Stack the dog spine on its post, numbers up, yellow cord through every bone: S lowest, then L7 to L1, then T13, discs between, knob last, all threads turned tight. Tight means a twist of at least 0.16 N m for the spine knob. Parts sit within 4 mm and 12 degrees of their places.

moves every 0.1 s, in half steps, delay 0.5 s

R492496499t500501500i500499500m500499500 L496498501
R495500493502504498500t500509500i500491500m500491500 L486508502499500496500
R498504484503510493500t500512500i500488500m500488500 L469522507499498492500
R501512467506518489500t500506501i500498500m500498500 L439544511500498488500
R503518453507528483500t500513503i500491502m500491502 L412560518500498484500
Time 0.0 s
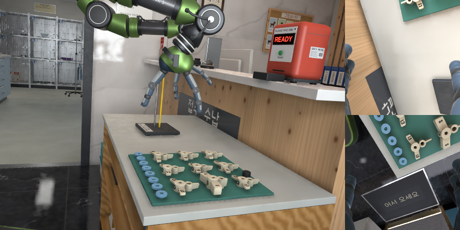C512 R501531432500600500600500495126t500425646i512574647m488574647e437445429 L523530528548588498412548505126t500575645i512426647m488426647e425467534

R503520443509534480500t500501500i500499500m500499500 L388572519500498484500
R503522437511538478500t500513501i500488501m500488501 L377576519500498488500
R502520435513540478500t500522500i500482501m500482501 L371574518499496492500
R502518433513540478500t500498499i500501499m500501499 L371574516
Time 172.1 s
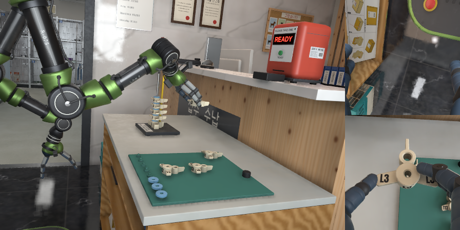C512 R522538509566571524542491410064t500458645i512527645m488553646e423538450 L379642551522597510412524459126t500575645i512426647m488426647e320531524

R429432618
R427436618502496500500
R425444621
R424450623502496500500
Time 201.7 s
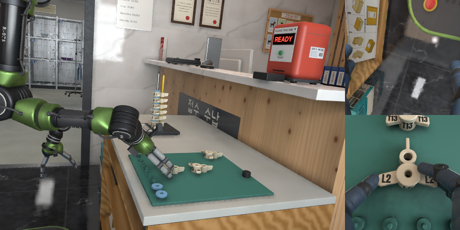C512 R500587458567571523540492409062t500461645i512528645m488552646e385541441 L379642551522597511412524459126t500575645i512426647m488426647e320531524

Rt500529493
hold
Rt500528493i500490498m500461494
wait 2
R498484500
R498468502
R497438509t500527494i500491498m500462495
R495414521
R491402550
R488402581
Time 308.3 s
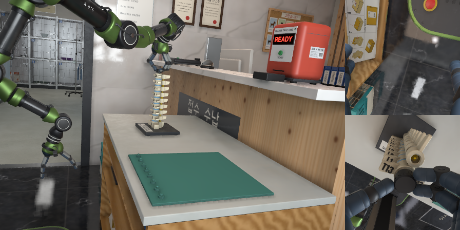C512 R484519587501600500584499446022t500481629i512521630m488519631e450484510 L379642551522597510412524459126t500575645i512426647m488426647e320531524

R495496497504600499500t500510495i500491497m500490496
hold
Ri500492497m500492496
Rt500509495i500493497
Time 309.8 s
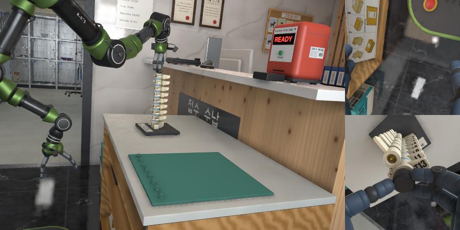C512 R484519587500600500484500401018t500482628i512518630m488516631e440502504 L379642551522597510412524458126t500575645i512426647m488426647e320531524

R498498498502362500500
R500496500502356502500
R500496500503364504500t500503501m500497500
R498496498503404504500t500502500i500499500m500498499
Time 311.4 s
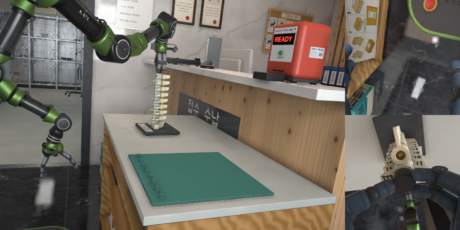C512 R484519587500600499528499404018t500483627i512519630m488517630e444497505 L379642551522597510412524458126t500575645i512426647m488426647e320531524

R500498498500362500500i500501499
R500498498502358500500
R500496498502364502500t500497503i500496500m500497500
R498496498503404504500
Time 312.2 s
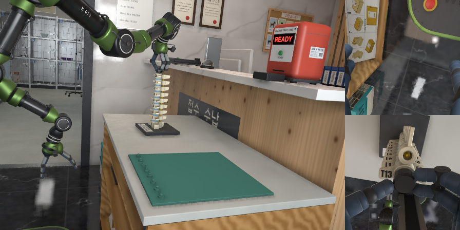C512 R484519587501600499566498425022t500481627i512522630m488520631e447492507 L379642551522597510412524458126t500575645i512426647m488426647e320531524

R496498499500638500500t500515490m500487493
R495496497502644500500t500514492i500489495m500486493
R495496497504638499500t500510496i500492497m500490496
R493496497504598499500t500503499i500497499m500496499
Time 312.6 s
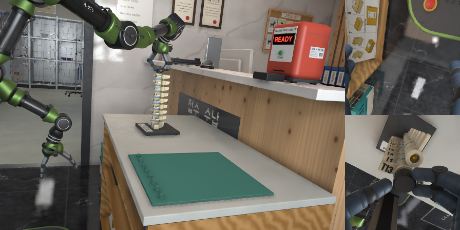C512 R484519587500600500583500445023t500479629i512519631m488519631e450485509 L379642551522597510412524459126t500575645i512426647m488426647e320531524

R494496499504544499500t500499500i500501500m500501500
R493496497502474498500t500498500i500503500m500503500
R495498497502418498500t500499499
R496498499502380500500
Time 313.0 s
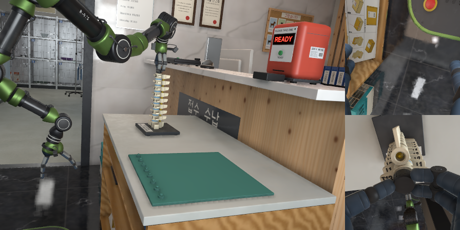C512 R484519587500600498529498404018t500483627i512518629m488518630e444497505 L379642551522597510412524458126t500575645i512426647m488426647e320531524

R500498498502364500500
R502496500502358502500
R500496500502364502500t500501502i500501500m500496500
R498494500502404502500t500501501i500498500m500497499
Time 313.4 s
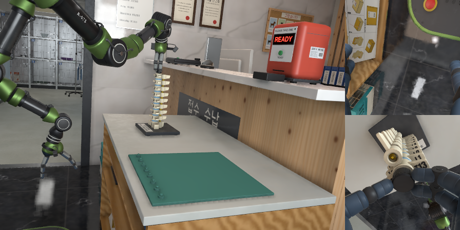C512 R484519587500600499499499400022t500480628i512520630m488519631e441501504 L379642551522597510412524459126t500575645i512426647m488426647e320531524

R496496499502458502500t500508496i500493497m500492496
R498496498502528502500t500514491i500487495m500488494
R500498498500584500500t500514491i500487494m500487493
R498496498500622500500t500513493i500487494m500486493
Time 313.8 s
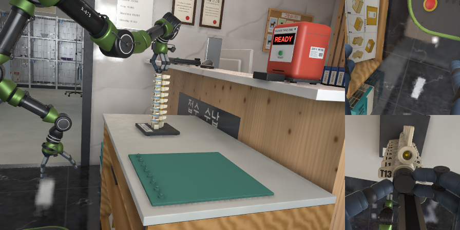C512 R484519587501600499567499425023t500480627i512521630m488520631e447493507 L379642551522597510412524458126t500575645i512426647m488426647e320531524

R497496496500638500500t500511495i500488495m500488494
R497496496502644500500t500508497i500491496m500490495
R495496497504638499500t500509496i500490496m500490495
R495496497504600499500t500510495i500490495m500490495
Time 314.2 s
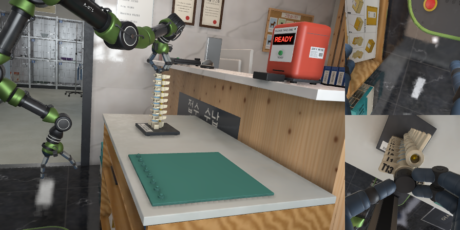C512 R484519587500600500580500440018t500484626i512519630m488518630e450485509 L379642551522597510412524459126t500575645i512426647m488426647e320531524

R495496497504558499500
Rt500510495
Rt500509496i500491496m500491496
Rm500492496
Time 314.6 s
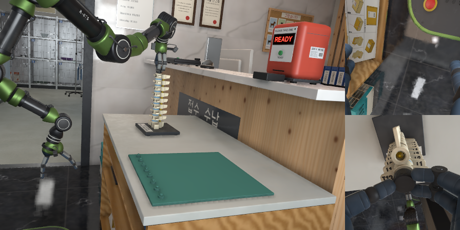C512 R484519587500600498519498402018t500483627i512519630m488517630e444497505 L379642551522597510412524458126t500575645i512426647m488426647e320531524

Rt500508496i500492496
R497498496
hold
hold
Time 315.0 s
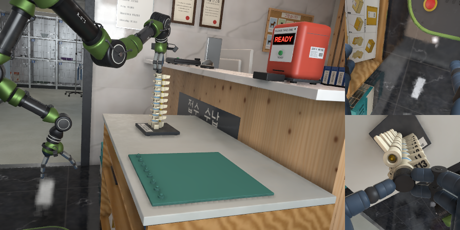C512 R484519587500600500484500401017t500483627i512518630m488517630e440502504 L379642551522597510412524459126t500575645i512426647m488426647e320531524

hold
R495498497500496500500t500505498i500495498m500495498
R493498497500486500500t500501500i500499500m500499500
R493498495500448498500t500499500i500501500m500501500
R493500495500408498500t500498500i500503500m500503500
R495500497500376500500
R498500498500362500500
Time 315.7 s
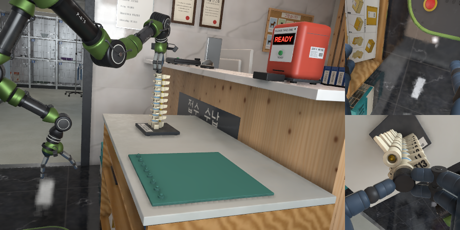C512 R484519587500600500484500401018t500483627i512518630m488517631e440502504 L379642551522597510412524459126t500575645i512426647m488426647e320531524

R502496498500356502500
R500496498502364502500t500502502i500496500m500497500
R498494498503404504500t500502500i500497499m500497499
R496496499502458502500t500509496i500492497m500491496
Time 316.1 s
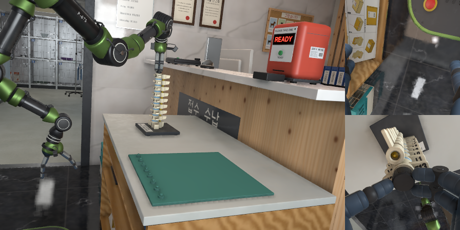C512 R484519587500600499514499401022t500480628i512521631m488518631e442501504 L379642551522597510412524459126t500575645i512426647m488426647e320531524

R498496498502528502500t500514490i500488494m500487493
R498498498500584500500t500513491
R498496498500622500500t500512493m500488494
R498496498502638500500t500510495i500489495m500489495
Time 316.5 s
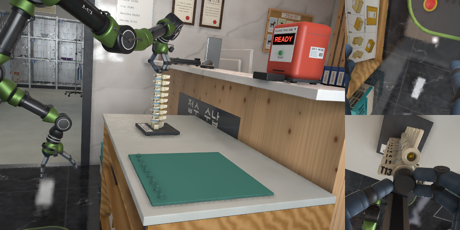C512 R484519587501600499579499438022t500481629i512520631m488519631e448489508 L379642551522597510412524458126t500575645i512426647m488426647e320531524

R497496496502644500500
R497496496504636499500t500507497i500492497m500492497
R495496497504596499500t500503499i500497499m500498499
R495496497504544499500t500500499i500501500m500502500
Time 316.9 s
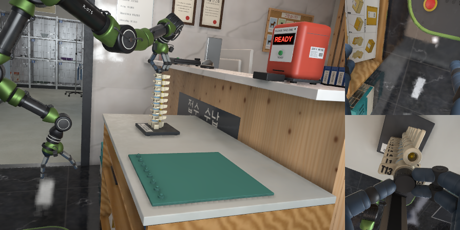C512 R484519587500600499570499428018t500484627i512519630m488517630e449488508 L379642551522597510412524459126t500575645i512426647m488426647e320531524

R495496497502474500500t500499499i500503500m500503500
R495498497500418500500t500499499m500503500
R497498496500380500500
R500498498502364500500
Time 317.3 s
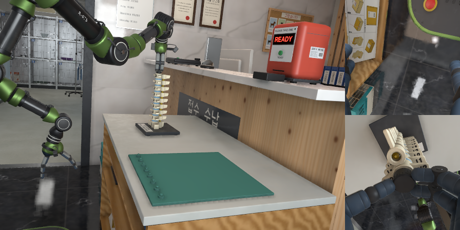C512 R484519587500600499501499400018t500483628i512519630m488516631e443500505 L379642551522597510412524458126t500575645i512426647m488426647e320531524

R502496498502358502500
R500496498502364502500t500498502i500496500m500497500
R498496498502404502500i500495500
R496496499502458502500t500498502i500495500
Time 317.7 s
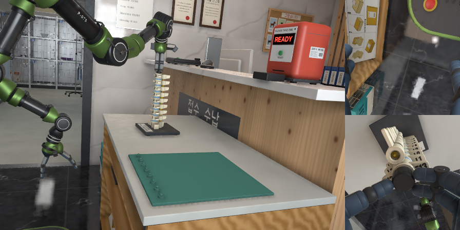C512 R484519587500600499515499401023t500480628i512521631m488519631e442500505 L379642551522597510412524459126t500575645i512426647m488426647e320531524

R498496498502528502500t500506498i500496498m500496498
R498498498500584500500t500513493i500491495m500491495
R498498498500622500500t500516490i500488493m500488493
R496498499502638500500t500512492i500491495
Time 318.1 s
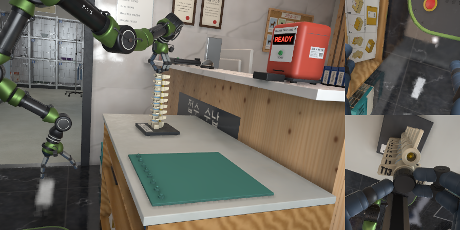C512 R484519587501600499579499438023t500480628i512521631m488519631e448489508 L379642551522597510412524459126t500575645i512426647m488426647e320531524

R496496499502644500500t500512494i500490496m500488494
R496496499504638499500t500509496i500493497m500491496
R496496499504598499500t500503499i500497499m500497499
R493496497504544499500t500499500i500501500m500501500
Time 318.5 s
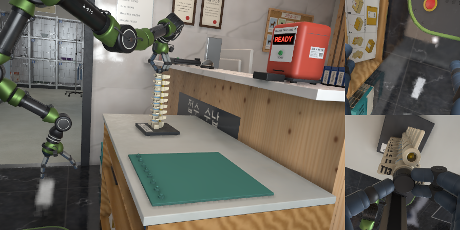C512 R484519587500600499576499434019t500482628i512518630m488518631e449488508 L379642551522597510412524459126t500575645i512426647m488426647e320531524

R493496497502474498500t500498500i500502500m500503500
R495498497502418498500
R497498496502380500500i500501499
R500498498502364500500t500500499
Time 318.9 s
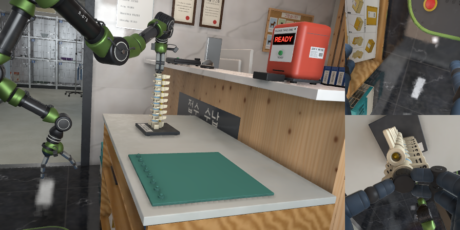C512 R484519587499600498501498400018t500482628i512518630m488517631e443499505 L379642551522597510412524458126t500575645i512426647m488426647e320531524

R502496500502358502500
R500496500502364502500t500502502i500500501m500496500
R498494500502404502500t500504499i500496499m500495498
R498496498502458502500t500511494i500491496m500490495
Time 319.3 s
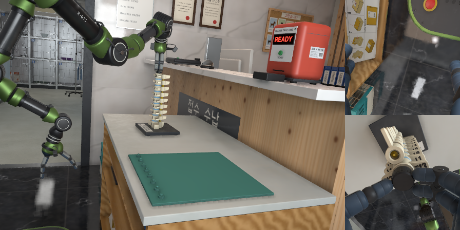C512 R484519587500600499515499401023t500480628i512521631m488520631e442500505 L379642551522597510412524459126t500575645i512426647m488426647e320531524

R498496498502528502500t500515490i500486494m500487493
R498496498500584500500t500512492i500488494
R498496498500622500500t500511494i500489495m500488494
R497496496502638500500t500507498i500492497m500491496
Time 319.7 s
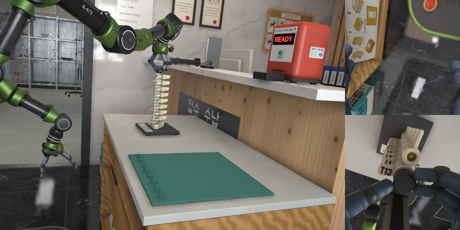C512 R484519587501600499573499432023t500480628i512521630m488520631e448489508 L379642551522597510412524459126t500575645i512426647m488426647e320531524

R497496496502644500500t500508497i500491497m500490496
R495496497504638499500t500509496i500490496m500490495
R495496497504600499500t500511494
R495496497504558499500t500511495
